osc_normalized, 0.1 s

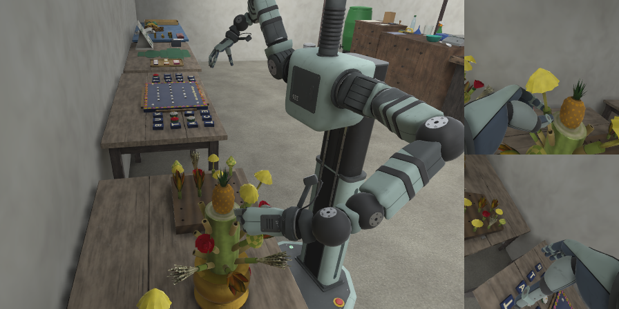R 181 -545 1159, 0 0 -100, 100 0 0, 81, tips 13 -10 103, 18 89 104, 3 90 105, -11 90 102. L 520 340 1058, -1 -89 -46, -99 9 -13, 0, tips 13 -31 104, 13 -51 105, 5 -38 53, -9 -37 47. Base. Camera 803 849 1513, -39 -79 -47, -90 43 3

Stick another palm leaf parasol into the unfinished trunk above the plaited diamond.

[0.000, 0.000, 0.000, 0.000, 0.000, 0.000, -1.00, 0.000, 0.000, 0.000, 0.000, 0.000, 0.000, 0.000, 0.000, 0.000, 0.000, 0.000, 0.000, 0.004, -0.007, -0.016, 0.000, 0.000, 0.000, 1.00, 0.000, 0.000, 0.000, 0.000, 0.000, 0.000, 0.000, 0.000, 0.000, 0.000, 0.000, 0.000, 0.000, 0.000, 0.000]
